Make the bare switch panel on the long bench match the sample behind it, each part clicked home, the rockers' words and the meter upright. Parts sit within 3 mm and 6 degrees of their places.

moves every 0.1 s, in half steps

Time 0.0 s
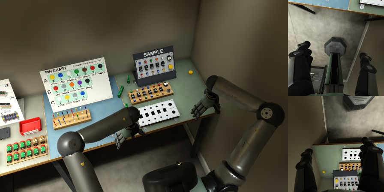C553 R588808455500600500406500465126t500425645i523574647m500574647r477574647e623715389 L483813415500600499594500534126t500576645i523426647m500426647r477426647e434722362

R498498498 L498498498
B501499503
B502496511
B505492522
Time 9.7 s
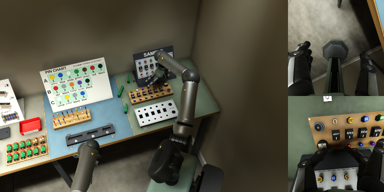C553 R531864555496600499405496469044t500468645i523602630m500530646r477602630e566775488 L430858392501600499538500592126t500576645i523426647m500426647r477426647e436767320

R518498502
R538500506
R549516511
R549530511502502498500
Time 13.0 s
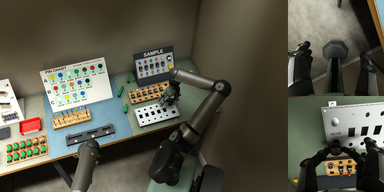C553 R547863514496600499405496469030t500475644i523578645m500523646r477578645e602770465 L430858392501600499538500592126t500576645i523426647m500426647r477426647e436767320

R501514494
hold
hold
hold
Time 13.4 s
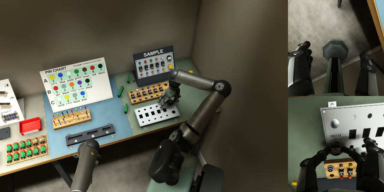C553 R547865513496600499405496469030t500475644i523578645m500523646r477578645e603771465 L430858392501600499538500592126t500576645i523426647m500426647r477426647e436767320

hold
hold
R500498500
hold
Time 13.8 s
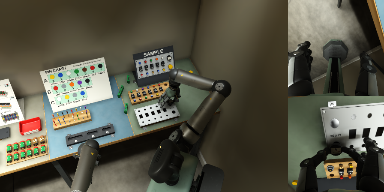C553 R547865514496600499405496469030t500475644i523578645m500523646r477578645e602771465 L430858392501600499538500592126t500576645i523426647m500426647r477426647e436767320

hold
hold
R498504498502500500500
R496508499502498498500
R496510499
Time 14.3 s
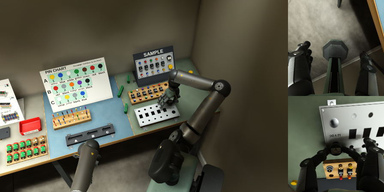C553 R546867514497600500405497468030t500475644i523578645m500523646r477578645e602771466 L430858392501600499538500592126t500576645i523426647m500426647r477426647e436767320

R500508498
R501506496
R501504496
R500504498
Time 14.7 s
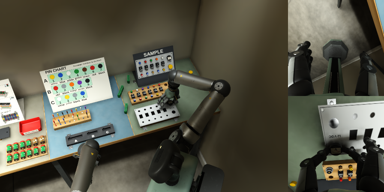C553 R546868514497600500405497468030t500475644i523578645m500523646r477578645e602772467 L430858392501600499538500592126t500576645i523426647m500426647r477426647e436767320

hold
hold
hold
R502502498
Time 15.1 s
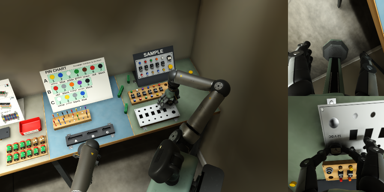C553 R546868514497600500405497468030t500475644i523578645m500523646r477578645e602772467 L430858392501600499538500592126t500576645i523426647m500426647r477426647e436767320

R502508498
R500512498
R500510498
R500504498
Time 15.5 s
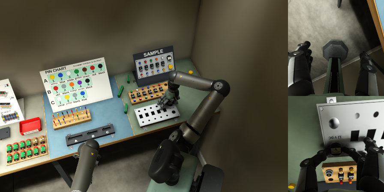C553 R546871514497600500405497468030t500475644i523578645m500523646r477578645e602773468 L430858392501600499538500592126t500576645i523426647m500426647r477426647e436767320

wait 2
Rt500512496m500482494
Rt500504499m500494499
Rt500499500m500500501
Rm500501500
Rt500499500
Rt500499500m500500499
Rt500497500m500502499
Rt500495500m500504500
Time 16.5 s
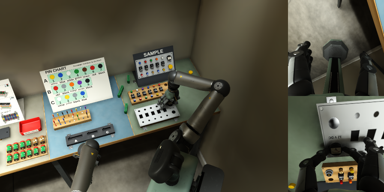C553 R546871514497600500405497468035t500473644i523578645m500526646r477578645e602773468 L430858392501600499538500592126t500576645i523426647m500426647r477426647e436767320

Rt500494500
Rt500494500m500502500
Rt500495501
Rt500497501i500504498r500504498
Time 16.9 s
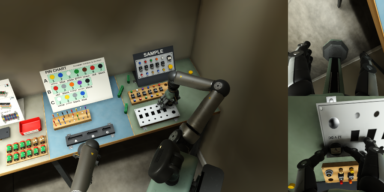C553 R546871514497600500405497468043t500468644i523578645m500529646r477578645e602773468 L430858392501600499538500592126t500576645i523426647m500426647r477426647e436767320

Rt500500501i500514492r500514492
Rt500501500
Rt500502500
hold
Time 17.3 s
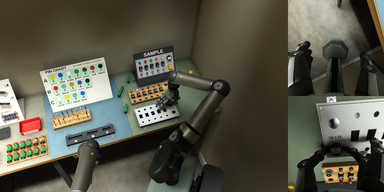C553 R546871514497600500405497468043t500468645i523591638m500529646r477591638e602773468 L430858392501600499538500592126t500576645i523426647m500426647r477426647e436767320

hold
R500484498
R498470498
R484470490500502502500i500505497m500501501r500505497
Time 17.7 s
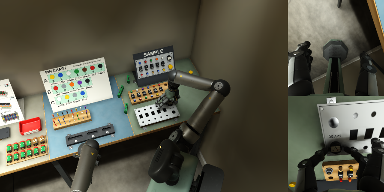C553 R546868514497600500405497468042t500469645i523592637m500529646r477592637e602772467 L430858392501600499538500592126t500576645i523426647m500426647r477426647e436767320

R469478485i500508495r500508495
R466492486500502502500t500499500i500508494r500508494
R474506490i500505496r500505496
R487516493500500502500i500503497r500503497
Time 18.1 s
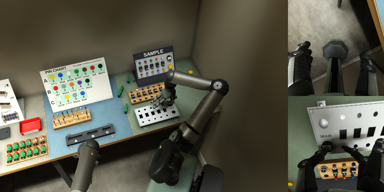C553 R539866512496600500405496469044t500468645i523600631m500530647r477600631e600773469 L430858392501600499538500592126t500576645i523426647m500426647r477426647e436767320

R497522495i500502498r500502498
R501526496i500502498r500502498
R499534496t500500501i500504497r500504497
R498534498
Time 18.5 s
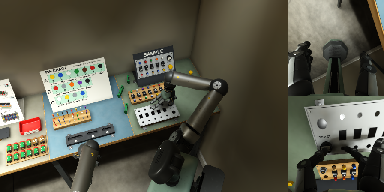C553 R539868511497600501405497469043t500469643i523600631m500530647r477600631e599773470 L430858392501600500538500592126t500576645i523426647m500426647r477426647e436767321

Ri500502498r500502498
Rt500499503
hold
R498526498m500498500
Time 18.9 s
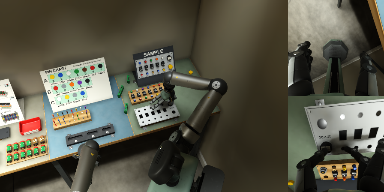C553 R539868511498600501405499469043t500469643i523602629m500530647r477602629e599773471 L430858392501600500538500592126t500576645i523426647m500426647r477426647e436767321

R498504498t500502502m500495500
R501482504m500495500
R509476535t500504501m500496500
R518478568t500502500m500499500
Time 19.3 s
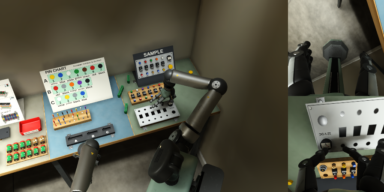C553 R539866515496600499405496469037t500471645i523602629m500525647r477602629e598773470 L430858393501600499538500592126t500576645i523426647m500426647r477426647e436767321

R520490583500500502500t500505499i500499501m500493498r500499501
R521498589t500502500i500501500m500499500r500501500
R519504590502500498500t500504499i500499500m500495499r500499500
R518506584t500501500i500500499m500503501r500500499
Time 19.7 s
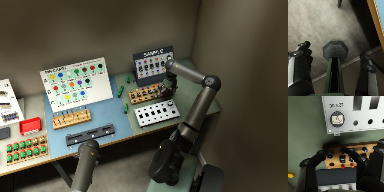C553 R543865535496600499405496469030t500474645i523602629m500522646r477602629e590774477 L430858392501600499538500592126t500576645i523426647m500426647r477426647e436767320

R515518561502500498500i500501499r500501499
R510530537
R505532515m500501500
R502524502
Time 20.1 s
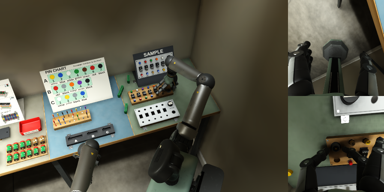C553 R546871544497600499405497469032t500474645i523601631m500524647r477601631e586778482 L430858392501600499538500592126t500576645i523426647m500426647r477426647e436767320

R500512498
hold
hold
hold
Rt500503500i500501499m500497500r500501499
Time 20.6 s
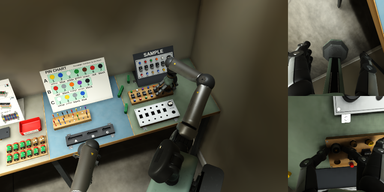C553 R546873545497600500405497469032t500474645i523601630m500524647r477601630e586779482 L430858392501600499538500592126t500576645i523426647m500426647r477426647e436767320

R500500498t500504500m500495500
Rt500504500
Rt500499500m500495500
R501498496t500503499m500495498
Rt500507498i500499501m500490496r500499501
R501496496t500506498i500498502m500493497r500498502
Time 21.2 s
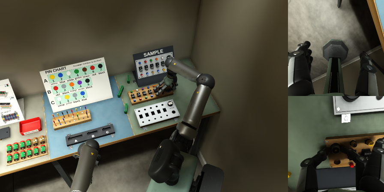C553 R545873545497600500405497469024t500476645i523600632m500517645r477600632e586779483 L430858392501600499538500592126t500576645i523426647m500426647r477426647e436767320

R501492496i500498502m500494498r500498502
R501474496t500507498i500498502m500493498r500498502
R501456494t500507498i500497502m500493498r500497502
R503446476t500506498i500497502m500491497r500497502
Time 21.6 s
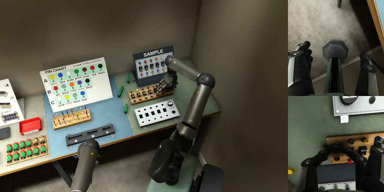C553 R545867544497600500405497469020t500479644i523596634m500516645r477596634e586776481 L430858392501600499538500592126t500576645i523426647m500426647r477426647e436767320

R507444450t500507498i500497502m500490497r500497502
R511462423t500505499i500493505m500492498r500493505
R513486405t500506499m500491497e552482450
R515498397498500502500t500505499i500493504m500492497r500493504e555488447
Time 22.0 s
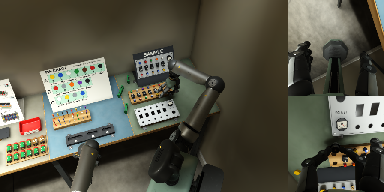C553 R548861527497600500405497469020t500479644i523590639m500516645r477590639e595771471 L430858392501600499538500592126t500576645i523426647m500426647r477426647e436767320

R513500396t500507498i500493504m500489496r500493504e555492447
R513500396t500509497i500493504m500487495r500493504
R512500402t500510497i500493504m500485494r500493504
R511506414t500512496m500482493
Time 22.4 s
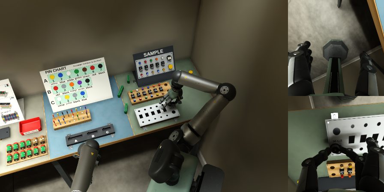C553 R550861505496600500405496469019t500479644i523582643m500516645r477582643e607770459 L430858392501600499538500592126t500576645i523426647m500426647r477426647e436767320

R509512432t500513495m500480491
R505518458t500511496i500498501m500482492r500498501
R502522482t500506498i500498501m500489496r500498501
Rt500504499m500491497
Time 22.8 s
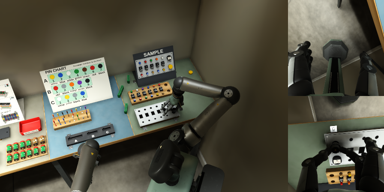C553 R551865498496600499405496469019t500479644i523579645m500516646r477579645e611771455 L430858392501600499538500592126t500576645i523426647m500426647r477426647e436767321

R500504498
R500498498500500502500
hold
hold
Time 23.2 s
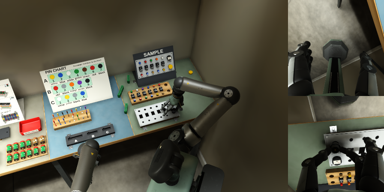C553 R551866498495600499405495469019t500479644i523579645m500516646r477579645e612772455 L430858392501600499538500592126t500576645i523426647m500426647r477426647e436767320

R498500498499500496500
R497502497500498492500
R497504497499498494500
R500504498
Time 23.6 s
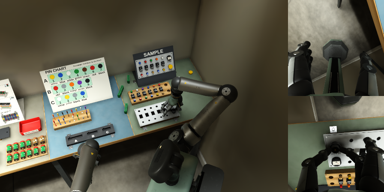C553 R550867498499600498405499468019t500479644i523579645m500516646r477579645e609771458 L430858392501600499538500592126t500576645i523426647m500426647r477426647e436767320

R502504498
R503504497
hold
R500500498
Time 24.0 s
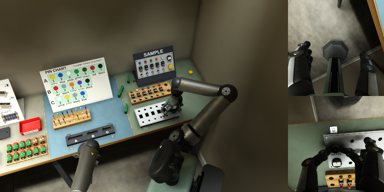C553 R550868498499600498405499468019t500479644i523579645m500516646r477579645e609771458 L430858392501600499538500592126t500576645i523426647m500426647r477426647e436767320

hold
hold
R500504498
R500508498
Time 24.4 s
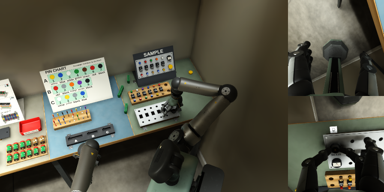C553 R550868498499600498405499468019t500479644i523579645m500516646r477579645e609772458 L430858392501600499538500592126t500576645i523426647m500426647r477426647e436767320

R501510496
R501510496
hold
hold
Rt500507498m500489496
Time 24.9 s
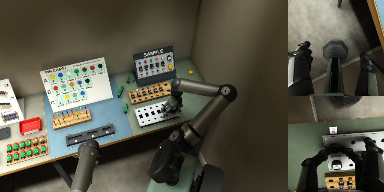C553 R550870498499600498405499468021t500478644i523579645m500516646r477579645e609772459 L430858392501600499538500592126t500576645i523426647m500426647r477426647e436767320

Rt500505499m500492497
Rt500504499m500494498
Rt500501499m500498499
Rt500499500m500501500
hold
Rt500499500m500501500
Rt500499500m500501500
Rt500497500m500503500
Rt500496500
Rt500497500
Rt500499500i500510495m500503500r500510495
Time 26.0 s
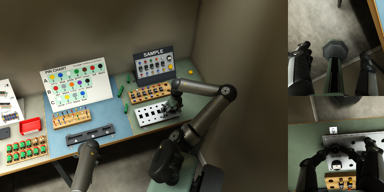C553 R550870498499600498405499468029t500474645i523579645m500520646r477579645e609772459 L430858392501600499538500592126t500576645i523426647m500426647r477426647e436767320

Ri500514492m500503500r500514492
Ri500513492m500503501r500513492
R500494498i500510493r500510493
R497478497i500509493r500509493
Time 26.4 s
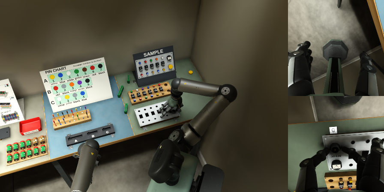C553 R550870498499600498405499468032t500474645i523595636m500523647r477595636e609772459 L430858392501600499538500592126t500576645i523426647m500426647r477426647e436767320

R491466494502500502500i500509493r500509493
R478478489501500506500
R471500485500500508500
R478516489
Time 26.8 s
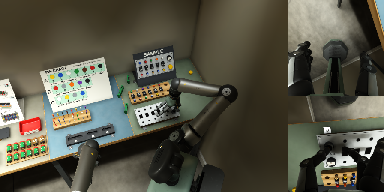C553 R545867496495600498405495468032t500474645i523602630m500524647r477602630e609772458 L430858392501600499538500592126t500576645i523426647m500426647r477426647e436767320

R493522496i500501499r500501499
R498528498
R498534498t500500501
R497532497
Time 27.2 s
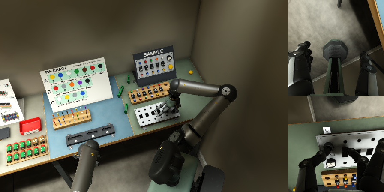C553 R546868496497600500405497469030t500476642i523602629m500524647r477602629e609773460 L430858392501600500538500592126t500576645i523426647m500426647r477426647e436767321

Rt500499503 L500500502
Rt500499504
Rt500498504
R497526497t500494505m500504500
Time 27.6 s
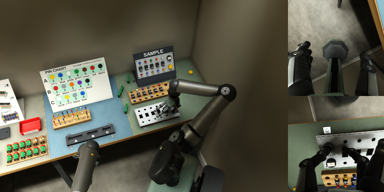C553 R546868496498600500405498469031t500475643i523603629m500524647r477603629e608773461 L430858392501600500538500592126t500576645i523426647m500426647r477426647e436767321

R497502497t500493505
R502476502t500492504
R524468528m500502500
R545468553501502504500t500498499
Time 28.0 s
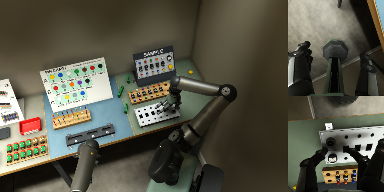C553 R548864501496600499405496468042t500468647i523603629m500528647r477603629e609771458 L430858393501600499538500592126t500576645i523426647m500426647r477426647e436767321

R553482563503514503500t500501498
R553494565506526499500t500502498
R551500565509532498500
R547500562509534498500
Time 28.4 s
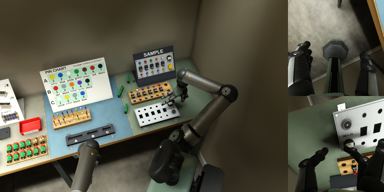C553 R559862516496600504401497487040t500470645i523603629m500528647r477603629e609771457 L430858392501600499538500592126t500576645i523426647m500426647r477426647e436767320

R549500564509534498500
R549500562509532498500
R551500565511534498500
R547500564511534498500
